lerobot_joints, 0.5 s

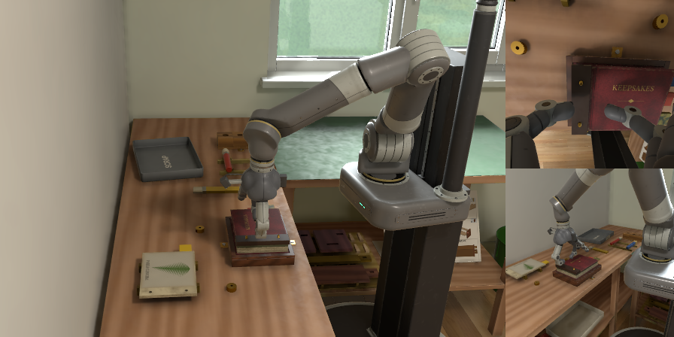R joints -79 38 -78 124 23 64 61, 465 89 98, 0 -8 -100, -18 -98 8, 42, tips 0 -34 158, 30 125 157, 0 31 160, -30 125 157. Torso joints 661. Base. Camera 918 1412 913, -28 -86 -42, -95 30 3
{"j1.pos": -79.1, "j2.pos": 37.6, "j3.pos": -77.8, "j4.pos": 124.2, "j5.pos": 23.0, "j6.pos": 64.4, "j7.pos": 60.6, "grip.pos": 27, "thumb_x.pos": 0.0, "thumb_y.pos": -33.6, "thumb_z.pos": 157.7, "index_x.pos": 30.3, "index_y.pos": 124.7, "index_z.pos": 156.9, "middle_x.pos": 0.0, "middle_y.pos": 31.4, "middle_z.pos": 160.1, "ring_x.pos": -30.3, "ring_y.pos": 124.9, "ring_z.pos": 156.6, "t1.pos": 660.6, "forward.pos": 0.0, "left.pos": 0.0, "turn_left.pos": 0.0}

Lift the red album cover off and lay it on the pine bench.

{"j1.pos": -82.7, "j2.pos": 38.5, "j3.pos": -79.2, "j4.pos": 124.8, "j5.pos": 23.0, "j6.pos": 65.9, "j7.pos": 61.8, "grip.pos": 28, "thumb_x.pos": 0.0, "thumb_y.pos": -34.2, "thumb_z.pos": 158.5, "index_x.pos": 30.3, "index_y.pos": 124.7, "index_z.pos": 157.0, "middle_x.pos": 0.0, "middle_y.pos": 31.7, "middle_z.pos": 160.4, "ring_x.pos": -30.3, "ring_y.pos": 125.3, "ring_z.pos": 156.2, "t1.pos": 660.2, "forward.pos": 0.0, "left.pos": 0.0, "turn_left.pos": 0.0}
